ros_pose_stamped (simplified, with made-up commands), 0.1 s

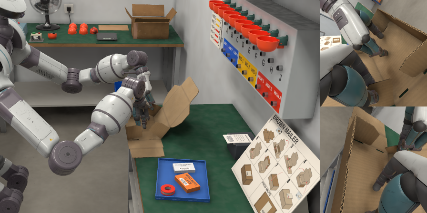R 740 -40 29, 11 -20 -97, 41 90 -14, 31, tips 21 22 154, 22 92 155, 9 55 92. L 802 106 75, 41 -1 -91, 4 100 0, 0, tips 19 -51 152, 25 -69 155, 9 -55 79. Base. Camera 542 -1820 952, 14 90 -41, 99 -14 4
right_pose: {position: {x: 0.7401, y: -0.0395, z: 0.0289}, orientation: {x: 0.203, y: 0.973, z: -0.085, w: 0.073}}
right_gripper: {position: 0.0305}
right_thumb: {thumb_x: 0.0209, thumb_y: 0.0225, thumb_z: 0.1536}
right_index: {index_x: 0.0216, index_y: 0.0921, index_z: 0.1550}
right_middle: {middle_x: 0.0090, middle_y: 0.0547, middle_z: 0.0923}
left_pose: {position: {x: 0.8019, y: 0.1059, z: 0.0747}, orientation: {x: 0.019, y: 0.977, z: -0.002, w: 0.212}}
left_gripper: {position: 0.0000}
left_thumb: {thumb_x: 0.0186, thumb_y: -0.0511, thumb_z: 0.1523}
left_index: {index_x: 0.0246, index_y: -0.0692, index_z: 0.1551}
left_middle: {middle_x: 0.0089, middle_y: -0.0555, middle_z: 0.0787}
base: {forward: 0.0000, left: 0.0000, turn_left: 0.000}

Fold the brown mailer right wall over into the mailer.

right_pose: {position: {x: 0.7407, y: -0.0402, z: 0.0184}, orientation: {x: 0.202, y: 0.972, z: -0.096, w: 0.069}}
right_gripper: {position: 0.0366}
right_thumb: {thumb_x: 0.0210, thumb_y: 0.0223, thumb_z: 0.1536}
right_index: {index_x: 0.0206, index_y: 0.1045, index_z: 0.1552}
right_middle: {middle_x: 0.0090, middle_y: 0.0547, middle_z: 0.0920}
left_pose: {position: {x: 0.7818, y: 0.1019, z: 0.0602}, orientation: {x: 0.036, y: 0.974, z: -0.010, w: 0.223}}
left_thumb: {thumb_x: 0.0257, thumb_y: -0.0781, thumb_z: 0.1406}
left_index: {index_x: 0.0297, index_y: -0.0409, index_z: 0.1421}
left_middle: {middle_x: 0.0089, middle_y: -0.0555, middle_z: 0.0785}
